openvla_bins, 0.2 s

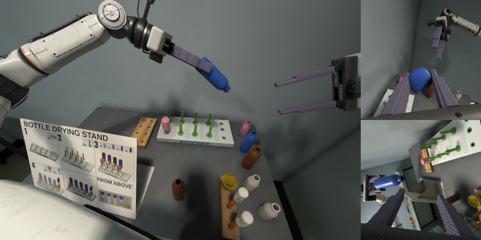R 301 -65 379, -89 20 42, 32 92 24, 72. L 73 -160 387, 90 32 28, 11 44 -89, 43. Base. Head 20 44. Camera 560, 0 -72 -70

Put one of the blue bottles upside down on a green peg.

130 138 145 122 148 109 143 118 126 150 131 111 145 66 128 128 128 128 128
